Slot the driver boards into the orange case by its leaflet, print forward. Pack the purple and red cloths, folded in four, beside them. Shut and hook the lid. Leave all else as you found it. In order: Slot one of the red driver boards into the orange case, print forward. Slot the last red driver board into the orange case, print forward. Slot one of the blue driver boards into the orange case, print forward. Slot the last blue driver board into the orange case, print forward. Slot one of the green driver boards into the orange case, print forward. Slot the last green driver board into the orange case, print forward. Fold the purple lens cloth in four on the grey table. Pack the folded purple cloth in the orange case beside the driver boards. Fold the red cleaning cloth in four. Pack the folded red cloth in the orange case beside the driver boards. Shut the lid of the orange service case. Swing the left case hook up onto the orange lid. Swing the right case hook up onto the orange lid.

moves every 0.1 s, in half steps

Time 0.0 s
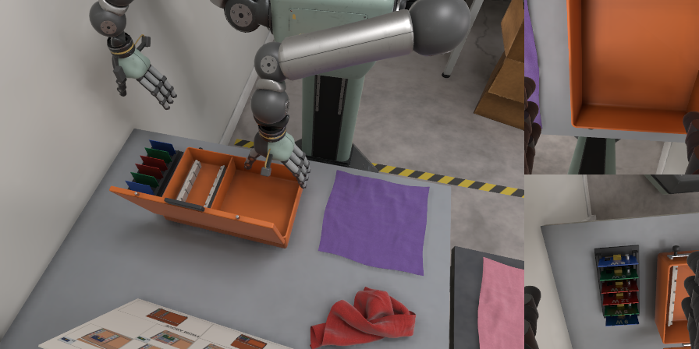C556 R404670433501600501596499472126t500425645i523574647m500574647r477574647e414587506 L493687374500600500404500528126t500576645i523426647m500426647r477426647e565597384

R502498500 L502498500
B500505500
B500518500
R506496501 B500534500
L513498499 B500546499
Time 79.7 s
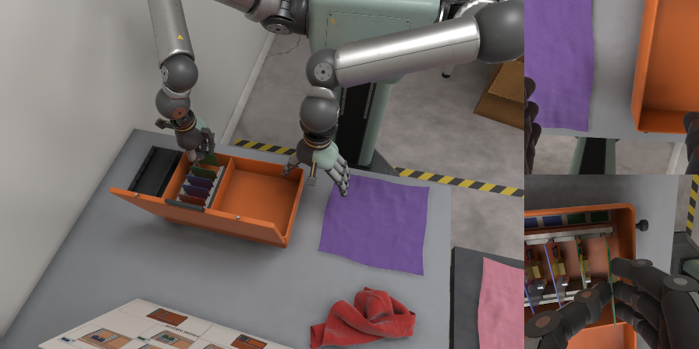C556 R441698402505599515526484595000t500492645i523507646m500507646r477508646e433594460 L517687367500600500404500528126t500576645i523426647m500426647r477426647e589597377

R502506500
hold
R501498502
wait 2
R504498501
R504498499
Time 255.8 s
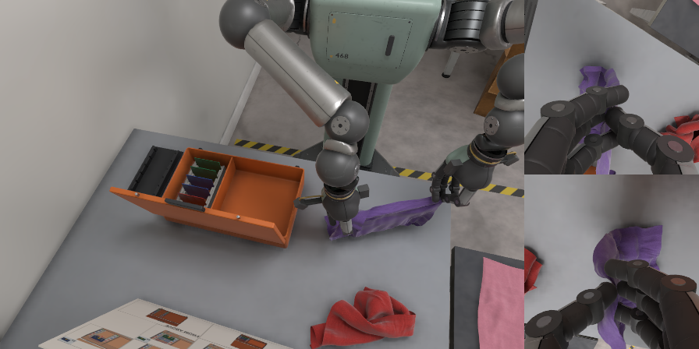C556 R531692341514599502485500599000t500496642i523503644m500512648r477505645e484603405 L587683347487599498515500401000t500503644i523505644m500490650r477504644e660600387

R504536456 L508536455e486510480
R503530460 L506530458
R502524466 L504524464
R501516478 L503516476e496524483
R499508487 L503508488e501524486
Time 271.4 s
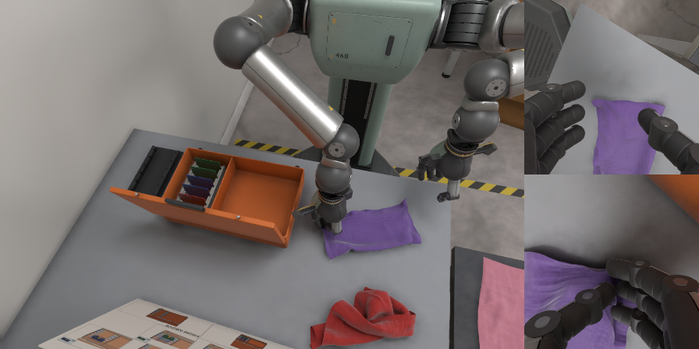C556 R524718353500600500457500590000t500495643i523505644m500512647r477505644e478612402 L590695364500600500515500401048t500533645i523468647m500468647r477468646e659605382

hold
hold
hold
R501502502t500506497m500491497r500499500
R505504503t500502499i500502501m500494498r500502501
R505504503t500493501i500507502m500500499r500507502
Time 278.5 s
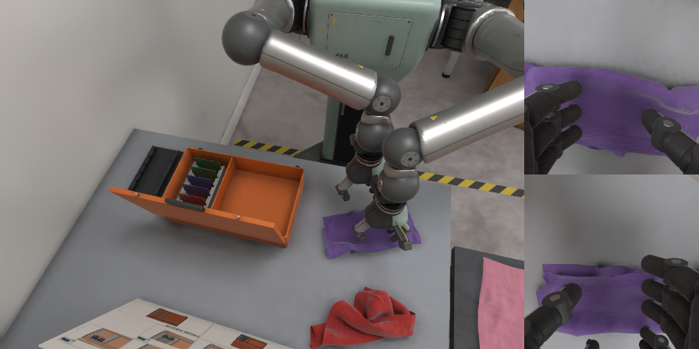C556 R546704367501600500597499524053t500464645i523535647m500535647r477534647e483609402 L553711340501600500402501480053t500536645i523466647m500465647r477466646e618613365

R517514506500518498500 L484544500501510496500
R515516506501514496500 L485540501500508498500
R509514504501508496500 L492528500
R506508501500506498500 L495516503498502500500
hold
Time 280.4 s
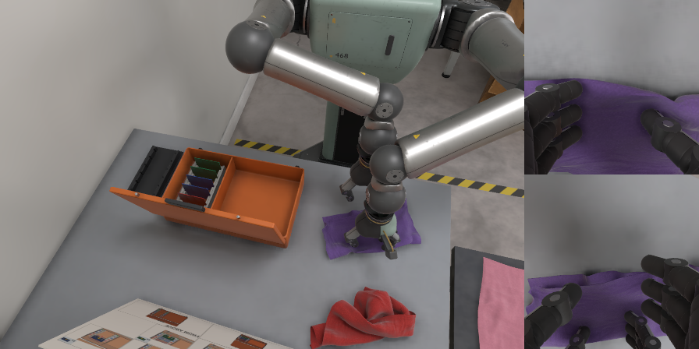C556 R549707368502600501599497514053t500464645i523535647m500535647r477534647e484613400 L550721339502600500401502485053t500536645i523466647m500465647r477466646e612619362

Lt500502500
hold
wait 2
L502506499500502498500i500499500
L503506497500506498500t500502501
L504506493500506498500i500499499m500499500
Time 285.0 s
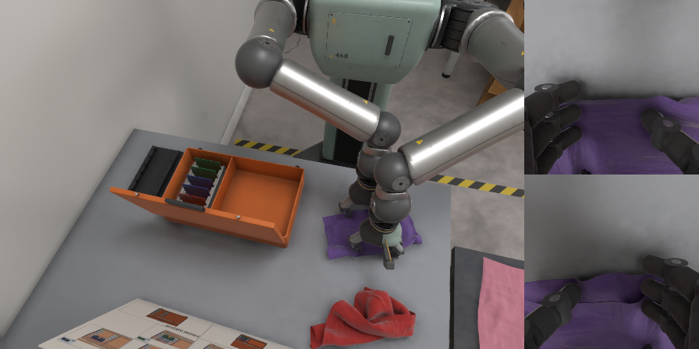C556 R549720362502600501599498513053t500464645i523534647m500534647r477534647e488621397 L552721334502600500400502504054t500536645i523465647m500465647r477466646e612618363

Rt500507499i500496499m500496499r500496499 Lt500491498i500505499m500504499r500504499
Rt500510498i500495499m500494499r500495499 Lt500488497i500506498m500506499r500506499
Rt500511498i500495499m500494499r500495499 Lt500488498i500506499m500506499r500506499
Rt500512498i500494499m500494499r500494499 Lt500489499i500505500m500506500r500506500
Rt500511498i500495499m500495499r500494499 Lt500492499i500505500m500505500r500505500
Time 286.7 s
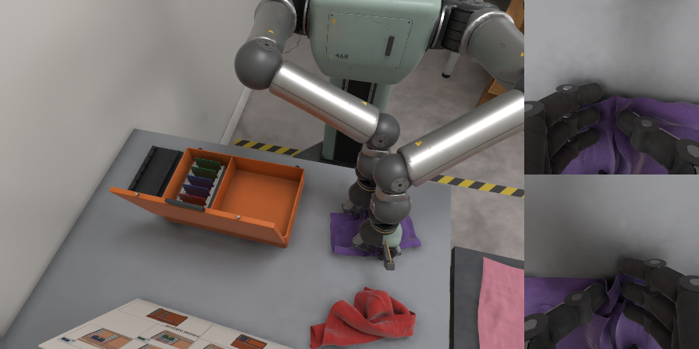C556 R549721362503600501599497513011t500487641i523516645m500516645r477516644e488621397 L552721334503600500400503504013t500513641i523483645m500482645r477484645e612619363

Rt500504499i500496500m500497500r500496500 Lt500496500i500503500m500504500r500503500
Rt500503500m500497500 Li500504500m500504500r500503500
Rt500503500i500497500m500497500r500497500 Lt500496500i500504500m500505500r500503500
Rt500503500i500497500m500497500r500497500 Lt500496499m500505499r500504499
Rt500503500i500497500m500497500r500497500 Lt500496499i500503499
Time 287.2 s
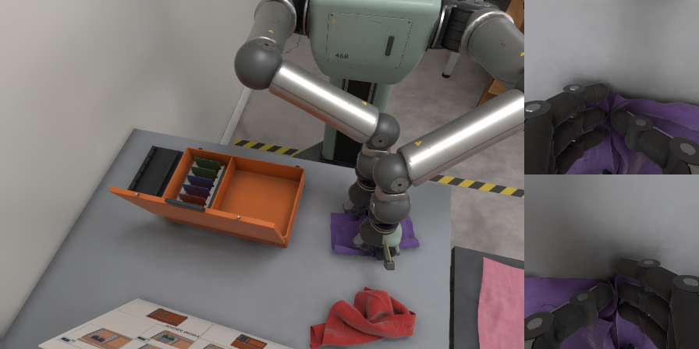C556 R549721362503600501599497513002t500492641i523512645m500512644r477512645e488621397 L552721334503600500400503504004t500508641i523488645m500487645r477488645e611619363

Rt500503500i500497500m500497500r500497500 Lt500496499i500503500m500504499r500504500
Rt500503500i500497500m500497500r500497500
Rt500504499m500496499 Li500502500m500504499
Ri500497500m500495499r500497500 Lt500497500i500502500m500505500r500502500
Rt500505499 Lt500497499i500502499m500505499
Rr500497499 Lt500496499i500502500m500506499r500502500
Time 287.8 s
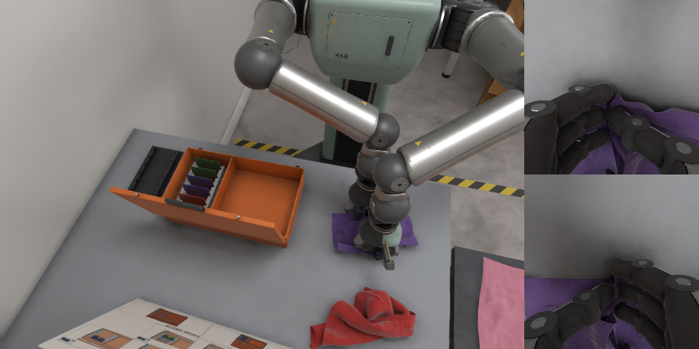C556 R549721362503600501599497513000t500493642i523507645m500511646r477508645e488621397 L552721334503600500400503504000t500506641i523492644m500488646r477492645e611618363

Rt500505498i500498499m500494498r500497499 Li500502500r500502500
Rt500506498m500493498r500497499
Lt500496498i500502499m500507498r500502499
Ri500499500 Lt500495498
Ri500499500r500498499
Li500501500
Ri500499500m500492498r500497500 Lr500501500
Rt500506497
hold
Rt500507497i500499500
Rm500492497
hold
R500498502 L500498502
R500492502500500502500 L500494502500498502500r500501500
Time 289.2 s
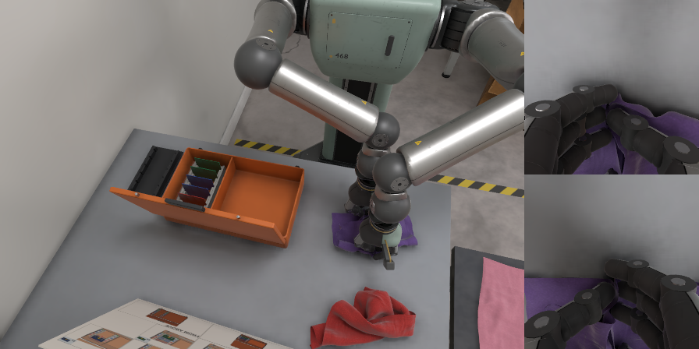C556 R549720362503600501599497513000t500494643i523503644m500511647r477505645e488621397 L552721334503600500400503504000t500505641i523495644m500488646r477495644e611618363

R500484502m500491497 L500486502499494504500
R501474502499500504500r500498499 L500476502499490504500m500508498
R501466504t500507497i500499500 L501468502500490502500r500501500
R499462504500500502500 L501464502500492502500t500495498
R498460501 L500462502500494502500i500501500
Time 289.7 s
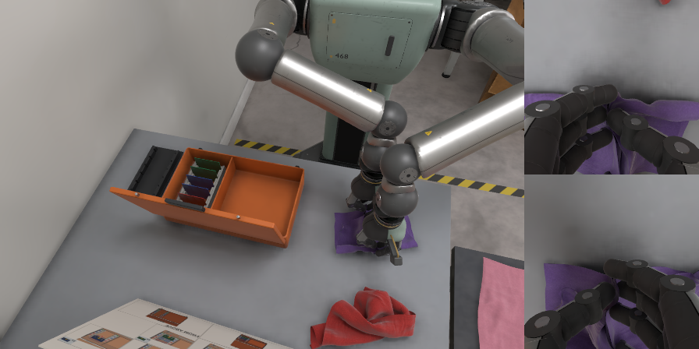C556 R549712362500600500599500513000t500494643i523503644m500511647r477504644e489617398 L552714334500600500400500497000t500505642i523495644m500489647r477495645e615616364

R500462502 L498462501500494500500r500501499
R500462502t500508497r500499500 L498462501500494498500t500494498
R500462502500498500500 L500462502m500508497r500501500
R499460504m500490497e507464512 L500462502500496500500r500501500
R499460504t500508496i500499500r500498499e510454517 L500460502500494500500i500501500m500509497
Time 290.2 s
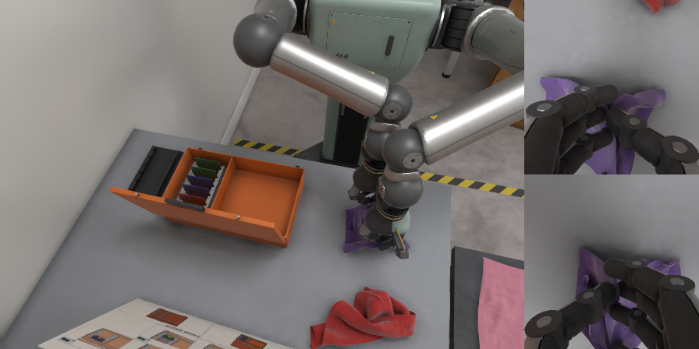C556 R549702362500600500599500514000t500495643i523502644m500512647r477503644e489610401 L552704334500600500400500492000t500504642i523496644m500488647r477496644e616611365

R499462504e509464516 L500460502500494500500t500494497r500502500
R498464501m500489496 L500460502500496500500e495478511
R498460501r500499500 L500460502500496500500i500501500e496480509
R500462502500498500500 L500460502500496500500
R499466504 L500464502500496500500
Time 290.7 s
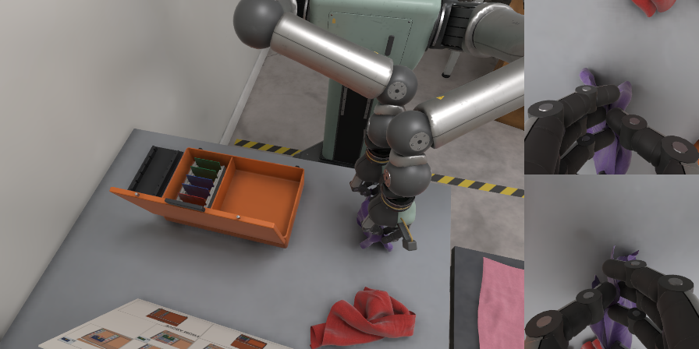C556 R549693362500600500599500515000t500495643i523502644m500512648r477502644e490602405 L552693334500600500401500488000t500504642i523497644m500488647r477497645e616605368

R499470504 L500466502500496500500
R500478502 L500474502500496500500t500493497
R500486502 L500484502
hold
Li500501500m500510496r500501499
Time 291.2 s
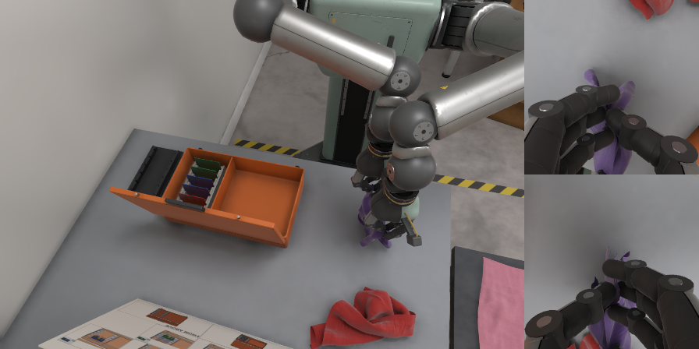C556 R549689362500600500599500515000t500495643i523502644m500512648r477502644e490599406 L552689334500600500401500485000t500504642i523498644m500488647r477497645e616603369

hold
hold
Lr500501500
hold
R500498502
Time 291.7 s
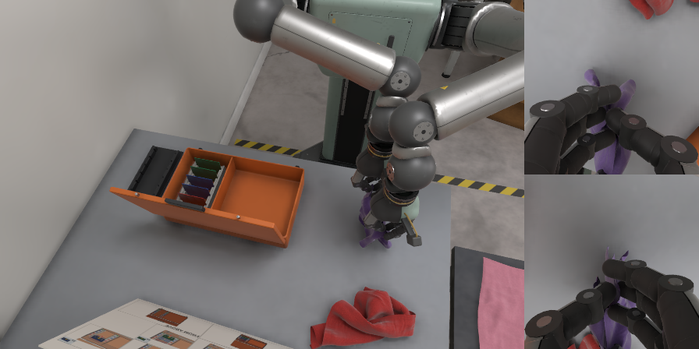C556 R549689362500600500599500515000t500495643i523502644m500512648r477502644e490599406 L552689334500600500401500485000t500504642i523498644m500488647r477498644e616603369

hold
hold
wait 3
R497496505500498500500 L499496504500498500500
R492492506498496500500 L498492508500496500500
R488488509498492500500 L497486512500490500500
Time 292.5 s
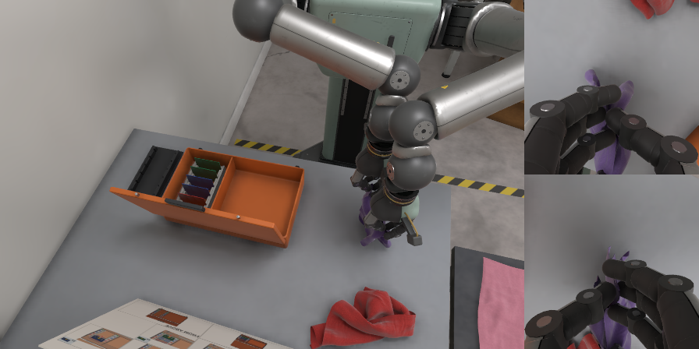C556 R548688362500600500599500516000t500495643i523502644m500512648r477502644e489599406 L552689335500600501401500484000t500504642i523498644m500488647r477498644e616603369

R484484515498486500500 L494482515502486500500e494488507
R477478517496482499500 L493478521502482500500e493478513
R473472520496478499500 L494474527502478500500e494474515
R470472522497476497500 L493472531504476501500e496472516
R470472524497474497500 L490472533504474501500e496472518
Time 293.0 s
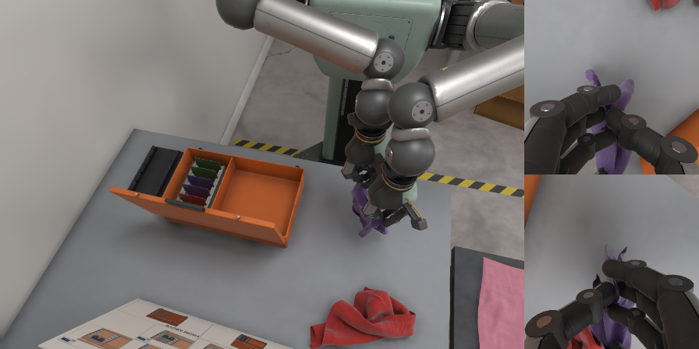C556 R542682366501600497594500533000t500495643i523502644m500512648r477502644e481594411 L551683340499600503406500467000t500504642i523499644m500488647r477498644e616597373

R467474525496474499500 L490476535504474501500e496476516
R467478525496474499500 L490480535504474501500e500488510
R468482523496474499500 L489482537504474501500e503494505
R468486523498474500500 L489486537504474501500e503492505
R468488523498472500500 L487488538504472501500e502486509
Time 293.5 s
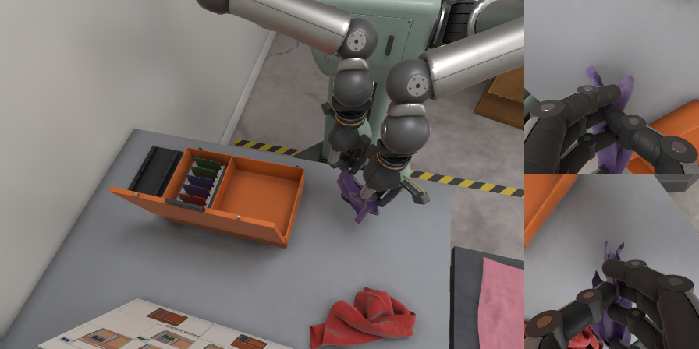C556 R533677372504600494583500555000t500495643i523502644m500512648r477502644e470590419 L548678349497600505417500445000t500504642i523499644m500488647r477498644e618592376

R467490525500472500500 L487490540502472500500e500490508
R467492525500474500500 L487490540500474500500
R467492525500474500500 L487492540500474500500
R468492523500474500500 L484492541500474500500
R468492523500474502500 L484492541500474500500
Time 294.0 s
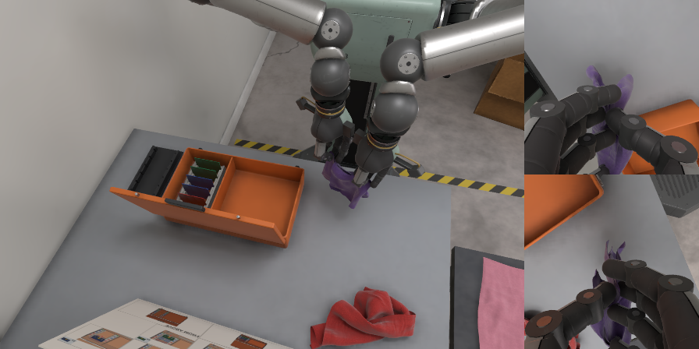C556 R524675378506600495567500575000t500495643i523502644m500512648r477502644e461589426 L543676359495600505433500425000t500504642i523499644m500488647r477498644e618591377

R467492525500472502500 L484492543500472500500
R467494525500472500500 L483494545500472500500m500511496
R467496525500474500500 L481494545500474500500
R467496525500474500500 L481496545500474500500
R470494522500474502500e479496528 L481496545500474500500e484488509
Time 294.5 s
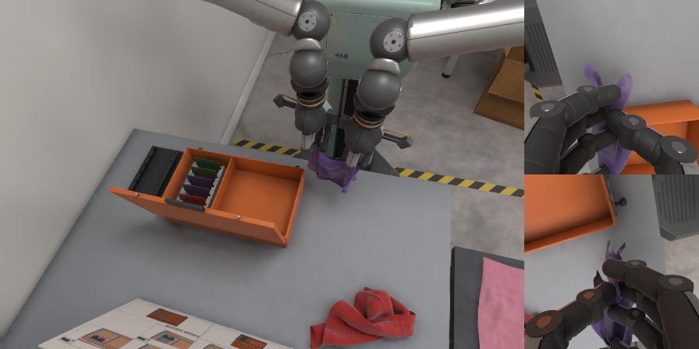C556 R515674385507600497545500589000t500495643i523502644m500512648r477502644e452589434 L538674371494600503454500411000t500504642i523499644m500488647r477498644e616591377

R473496520500476502500e482496525 L482496543500476500500e482480516
R477498519500480500500e483500521 L487496536500480500500e485486511
R482498516500484500500 L489498530502484500500
R489498510500490500500 L492500519502490500500
R495500505 L497500512500494500500
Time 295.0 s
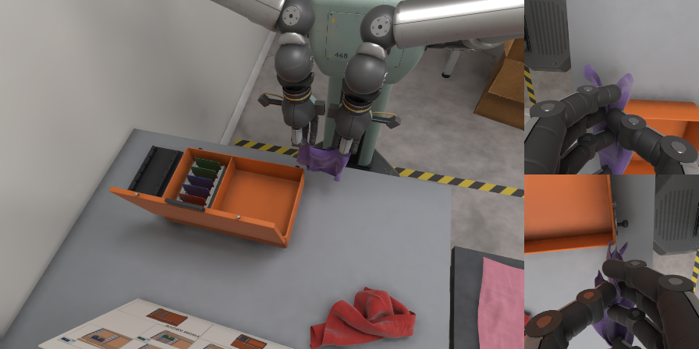C556 R509674389507600498529500596000t500495643i523502644m500512648r477502644e448588439 L534674379494600503470500405000t500504642i523499644m500488647r477498644e613588379

R499498504500498500500
R501498504 L501498504
R501498502
hold
hold
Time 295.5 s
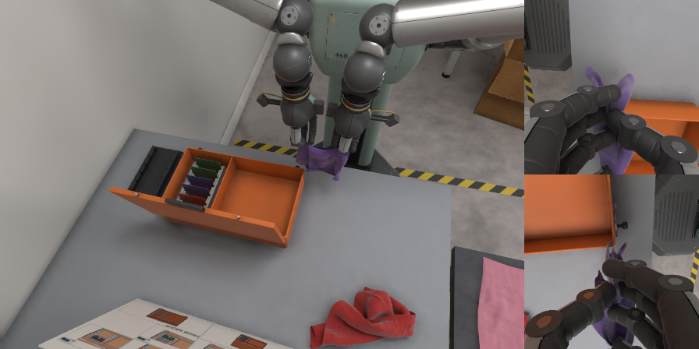C556 R509674389507600498529500596000t500495643i523502644m500512648r477502644e448589440 L534674380493600502471500404000t500504642i523499644m500488647r477498644e613588379

hold
R504500501 L504500501
hold
R504498501 L504500501
hold
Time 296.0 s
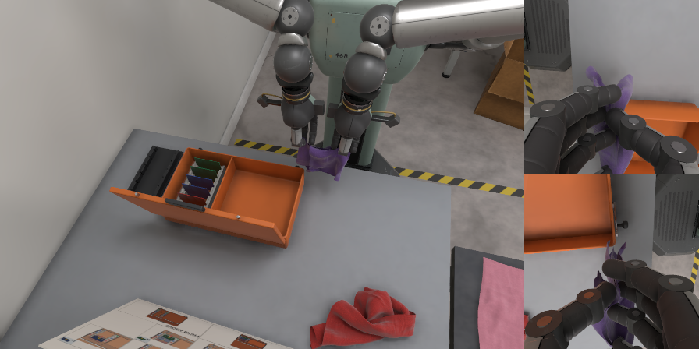C556 R509674389507600498529500596000t500495643i523502644m500512648r477502644e448589439 L534674380493600502471500404000t500504642i523499644m500488647r477498644e613588379

hold
hold
hold
B500494500
B500481500
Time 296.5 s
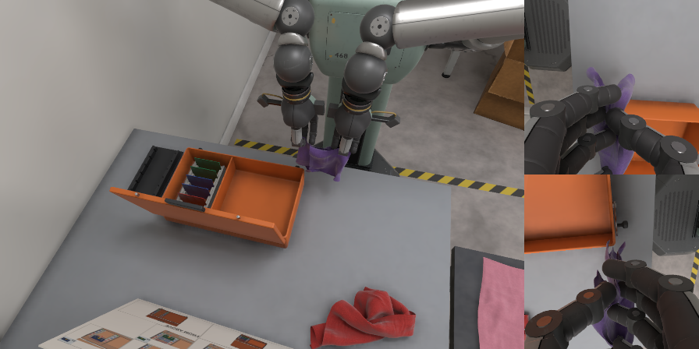C556 R509674389507600498529500596000t500495643i523502644m500512648r477502644e447589440 L534674380493600502471500404000t500504642i523499644m500488647r477498644e612588379

B500465500
B500453500
B500448499
B500451500
B500461500
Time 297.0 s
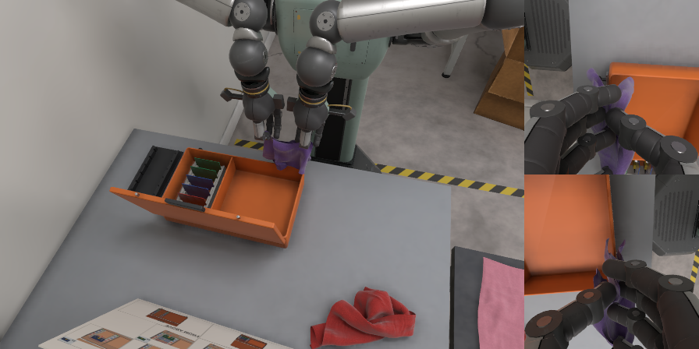C556 R485674396508600498529500596000t500495643i523502644m500512648r477502644e425589446 L510674387494600502471500404000t500504642i523499644m500488647r477498644e590588386

B500477500
hold
hold
hold
hold
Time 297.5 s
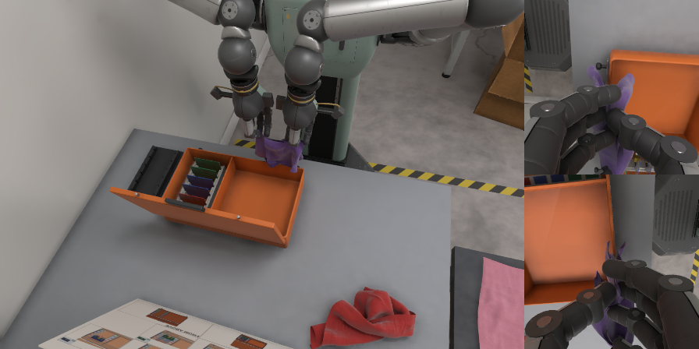C556 R482674397507600498529500596000t500495643i523502644m500512648r477502644e420588448 L507674388493600502471500404000t500504642i523499644m500488647r477498644e585588388

R491500504500500500500
hold
R501498502
hold
hold
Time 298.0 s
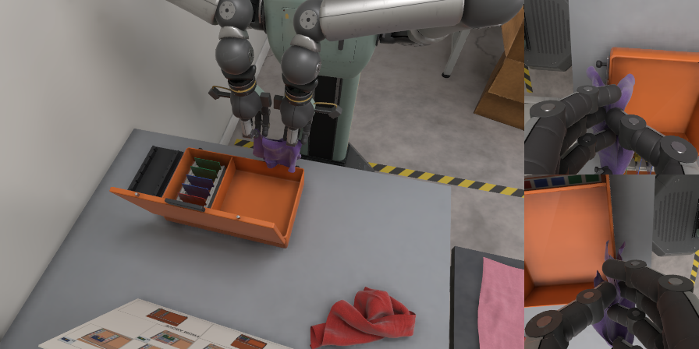C556 R480674398507600498529500596000t500495643i523502644m500512648r477502644e419588448 L505674389494600502471500404000t500504642i523499644m500488647r477498644e584588388

hold
hold
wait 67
R501498506 L501498506
R499498512 L499498512
R499500520 L499500520
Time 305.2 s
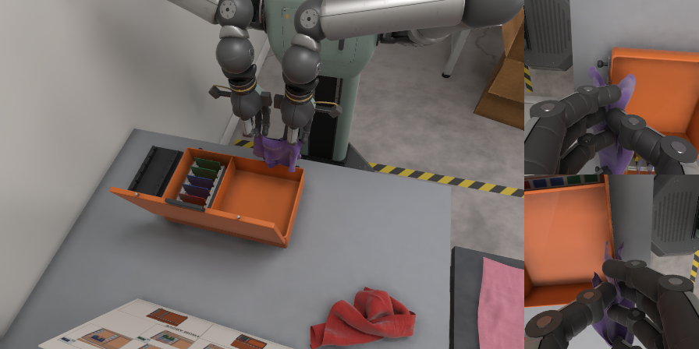C556 R480674398507600498529500596000t500495643i523502644m500512648r477502644e419589449 L505674390493600502471500404000t500504642i523499644m500488647r477498644e584588388

R498502526500498502500 L498502528
R497502530 L495504532499498498500
R497504532 L494506534
R492510527501498502500 L491508529
R490514516 L489512520500498500500
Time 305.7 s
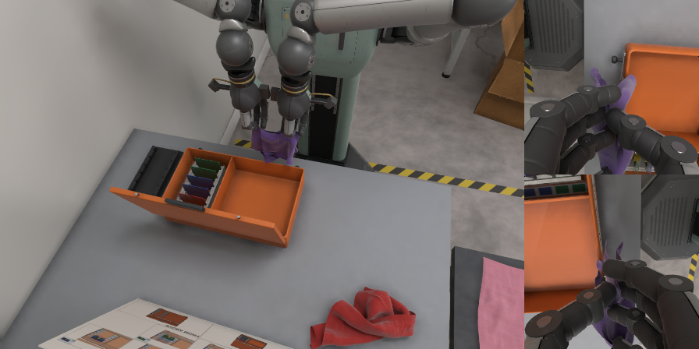C556 R479675406505600498527500596000t500495643i523502644m500512648r477502644e416589452 L503676397495600501472500404000t500504642i523499644m500488647r477498644e580588388

R490524506 L488520507
R490532500 L488528499
R489532493 L489532493
R493530488 L492532490
R496528483 L493528484
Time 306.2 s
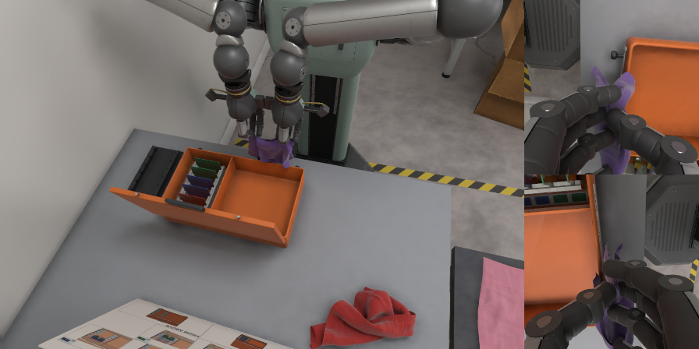C556 R475683405505600499527500596000t500495643i523502644m500512648r477502644e414593449 L500683396495600502473500404000t500504642i523499644m500488647r477498644e575592385

R497524479500500502500e509506479 L494526480500500500500
R495522476e511504480 L493524476
R494522474500500502500 L494522474498500500500
R492522472 L492520472
R491520469 L491520469
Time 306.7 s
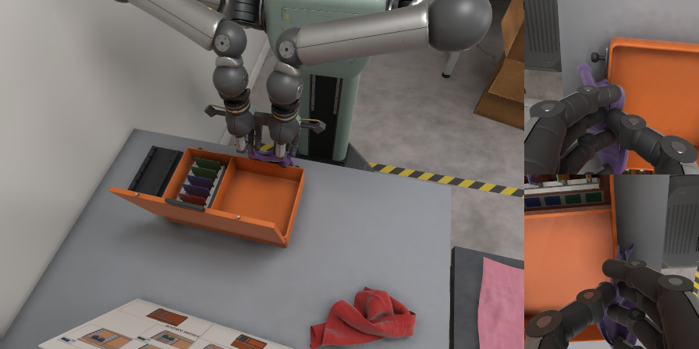C556 R474690397504600499527500596000t500495643i523502644m500512648r477502644e416596444 L498690389496600501473500404000t500504642i523499644m500488647r477498644e572596383

R490520471500500502500 L491520469500500498500e482510498
R492520472 L492522472
R494520472500500502500 L492520473498500500500
R494520474 L494520474498500500500
R493518476500500502500 L494518474
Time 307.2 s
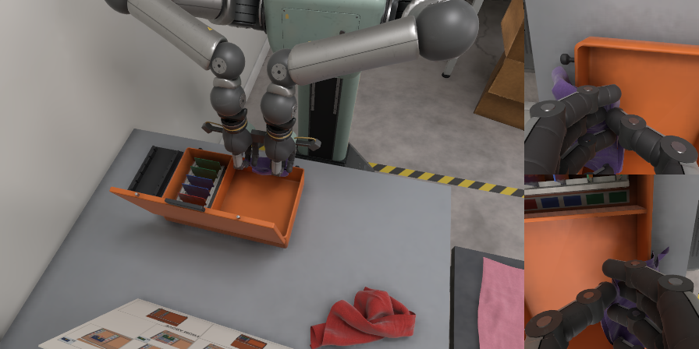C556 R471696389503600500527500596000t500495643i523502644m500512648r477502644e418599438 L495696381497600501473500404000t500504642i523499644m500488647r477498644e568599382

R493518476 L493518476
R494514480500500502500 L494514480498500500500
R497510485 L497510485
R498506491 L498506491
R499504496 L499504496
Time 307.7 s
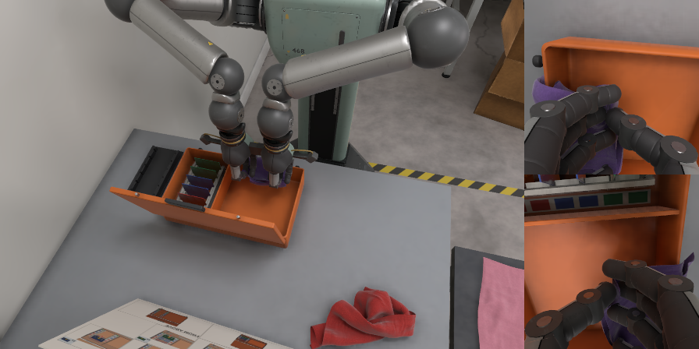C556 R470700384502600500527500596000t500495643i523502644m500512648r477502644e420601435 L494700376498600500473500404000t500504642i523499644m500488647r477498644e565601381

hold
R502498500
R504498501500500502500
hold
hold
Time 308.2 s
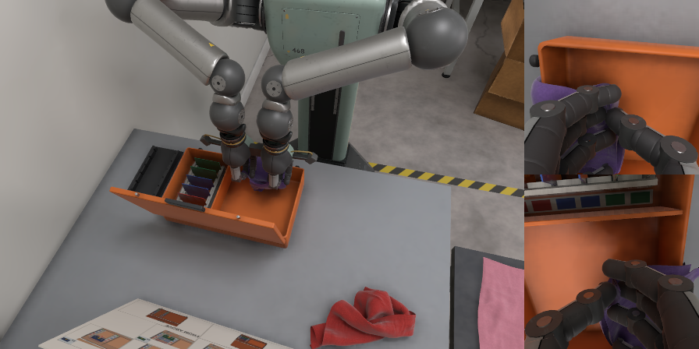C556 R470700384501600500527500596000t500495643i523502644m500512648r477502644e420601434 L493700375498600500473499404000t500504642i523499644m500488647r477498644e565602381

L502498500500500498500
hold
hold
hold
R500500500 L502502500
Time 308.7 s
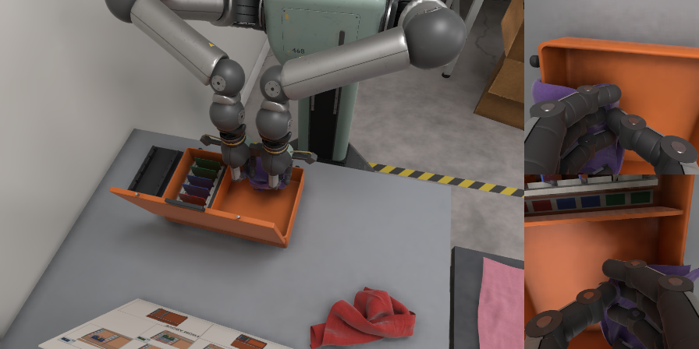C556 R470700384501600500527500596000t500495643i523502644m500512648r477502644e420601434 L493700375499600500473500404000t500504642i523499644m500488647r477498644e564602382

R499506496 L500506498
R498512491 L498514491
R497518487 L497518487
R495522485500500502500e512508482 L498520483
R496522483 L496522483499500498500
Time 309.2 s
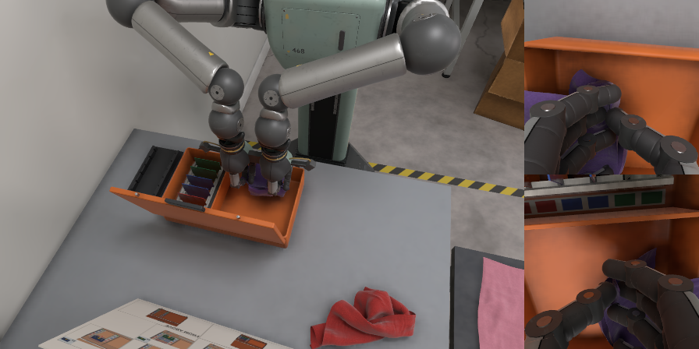C556 R468704381501600500527500596000t500495643i523502644m500512648r477502644e421603432 L493704372499600500473500404000t500504642i523499644m500488647r477498644e563604381

R496520483500500502500 L496522483
R494522482 L494522482
R494522482 L494518480
R494520480500500502500 L496520481
R496518481 L496518481
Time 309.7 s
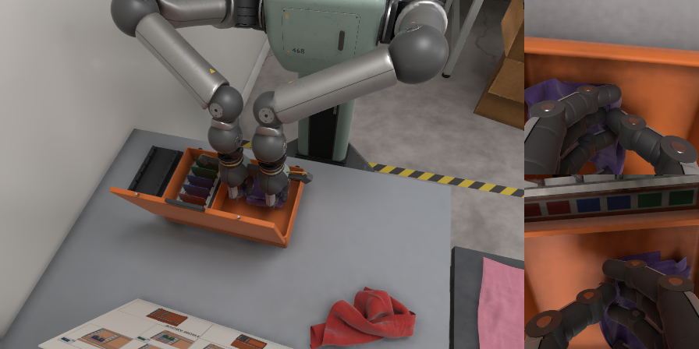C556 R467710375500600500527500596000t500495643i523502644m500512648r477502644e423607427 L491710367500600500473500404000t500504642i523499644m500488647r477498644e559608380

R494516480 L494518480
R494516480 L494516480
R494516482 L496514481
R497510487 L497510485
R498504491 L498506491
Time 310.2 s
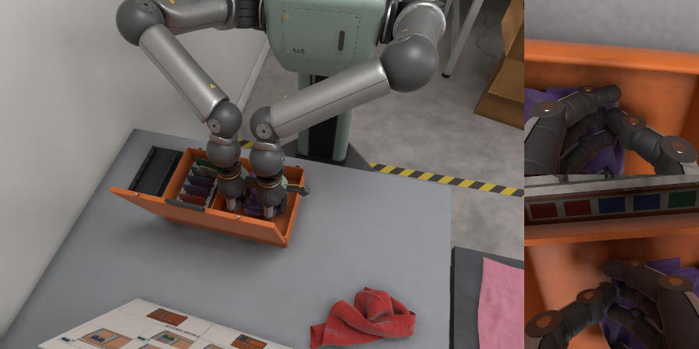C556 R465714370500600500527500596000t500495643i523502644m500512648r477502644e425610424 L489715361500600500473500404000t500504642i523499644m500488647r477498644e556612379

hold
R502500500
hold
hold
R502498499496500501500 L502500500495500503500
R500498498489500504500 L500500498489500504500
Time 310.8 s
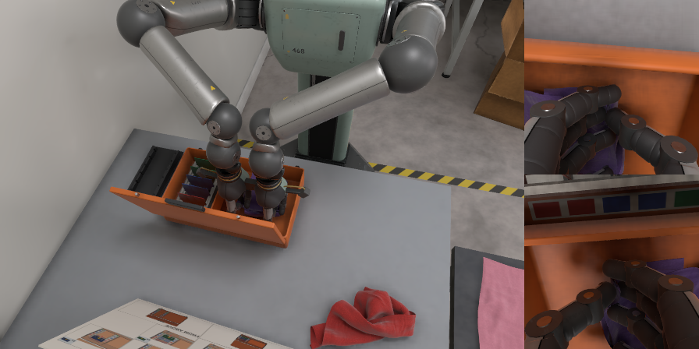C556 R465715369500600499527501596000t500495643i523502644m500512648r477502644e425610424 L489715361499600499473499404000t500504642i523499644m500488647r477498644e556612379

R501498496485500505500 L499500496485500505500
R499500496482500506500 L499500496482500506500e503490503
R499502494480500506500 L499500494480500506500
R499502494480500506500 L500502492480500506500
R499500496485500505500 L499502496484500507500
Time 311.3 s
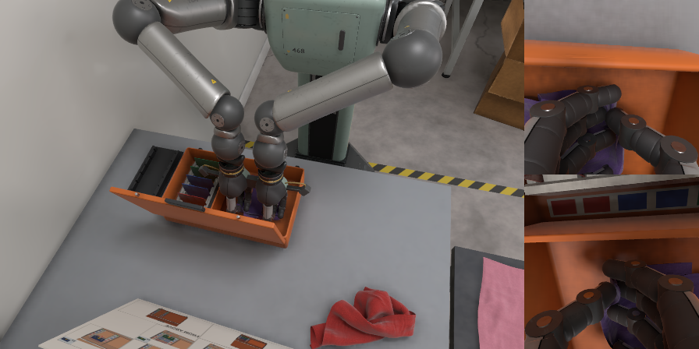C556 R464716367495598482526518595000t500495643i523502644m500512648r477502644e422610426 L488716358495598482473482405000t500504642i523499644m500488647r477498644e557610380

R500500498489500504500 L501500496488500506500
R502498499493500503500t500504498i500502501m500491497r500502501 L502500499493500503500t500497499i500497501m500508497r500498501
R502498500t500497500i500507502m500496498r500507502 Lt500504501i500493502m500504498r500493502
Rt500492502i500510503m500500499r500510503 Lt500509502i500490502m500500499r500490502
Rt500491502r500509502 Lt500510502i500491502
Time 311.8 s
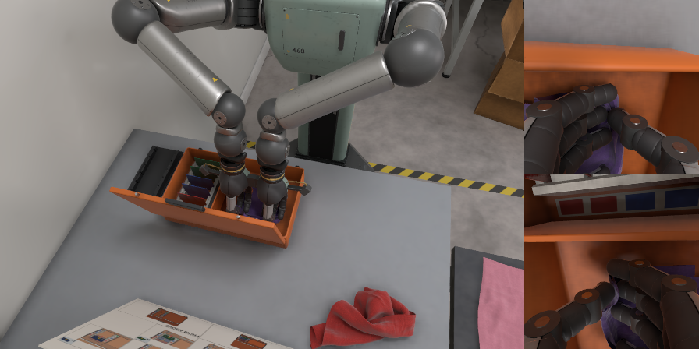C556 R464716366493597477526524594001t500493643i523507646m500511647r477507646e422610427 L488716358493597477474476407000t500507643i523494645m500489647r477493646e558610380

Rt500492502i500505501r500505501 Lt500508502r500495501
Rt500496501 Lt500504501
hold
Rt500499500i500502500m500502500r500502500 Lt500502500i500497501m500498500r500497500
Rt500497500i500503500m500503500r500503500 Lt500503500i500495501m500497500r500496500
Ri500503500r500503500 Li500494501
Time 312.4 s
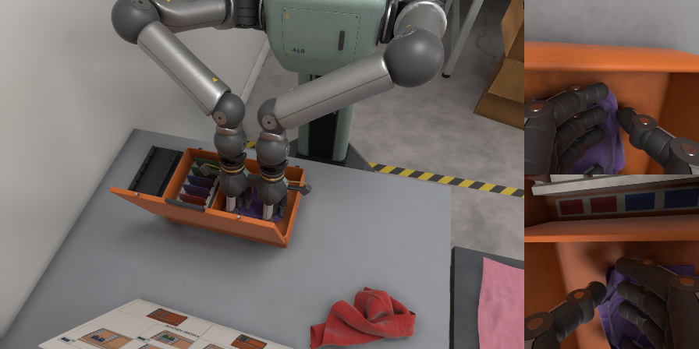C556 R464716366493597477526524594010t500485645i523513647m500513647r477513647e422610427 L488716358493597477474476407011t500515645i523487646m500487646r477487646e558610380

hold
Rm500501500 Lt500502500i500495500m500499500r500498500
Rt500499500i500502500m500502500r500502500 Lm500499500
Rt500499500
R502494500498500501500i500501500m500501500r500501500 L502494500
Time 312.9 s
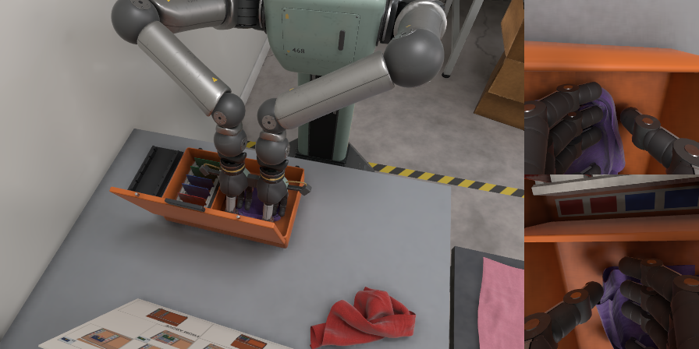C556 R464716366493597477526524594015t500483645i523516647m500516647r477516647e422610427 L488716358493597477474476407015t500517645i523482646m500484647r477485646e558610380

R500490500e504492501 L502490500498500500500i500499500
R500482500496500501500e503486505 L500482498496500501500i500501500
R500474498496500501500 L500474498493500503500i500502500
R500468498 L500468498
R501464496498500501500 L500466498i500502500
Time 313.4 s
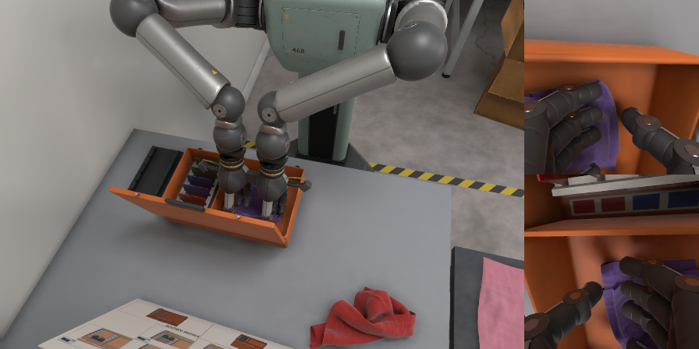C556 R464711365492596474525527593016t500483645i523516647m500516647r477516647e422606429 L488711357492596474474473407016t500517645i523483646m500484647r477484646e559606381

R501464496 L501464496
R500466498500500500500 L500464498
R501466502505500497500 L502466500504500499500
R503466505509500498500 L503466505509500498500
R503466505511500498500 L503466507511500496500
